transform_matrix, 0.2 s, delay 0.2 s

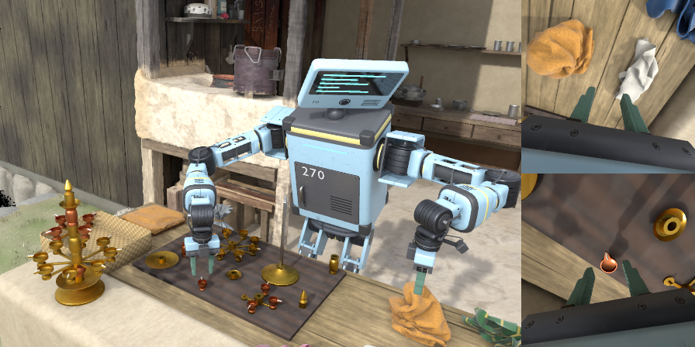R 545 -230 84, 0 0 -100, -76 65 0, 46. L 434 438 237, -1 0 -100, 99 14 -1, 43. Base. Camera 1514 575 900, -80 -49 -34, -53 84 5
right matrix: -0.651 -0.759 0.000 0.545 -0.759 0.651 0.001 -0.230 -0.001 0.000 -1.000 0.084; gripper: 0.046
left matrix: -0.139 0.990 -0.009 0.434 0.990 0.139 0.000 0.438 0.001 -0.009 -1.000 0.237; gripper: 0.043
base: 0.000 0.000 0.000

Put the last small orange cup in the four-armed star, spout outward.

right matrix: -0.692 -0.722 -0.002 0.551 -0.722 0.692 0.000 -0.224 0.001 0.001 -1.000 0.070
left matrix: -0.139 0.990 -0.008 0.434 0.990 0.139 0.000 0.437 0.001 -0.008 -1.000 0.237
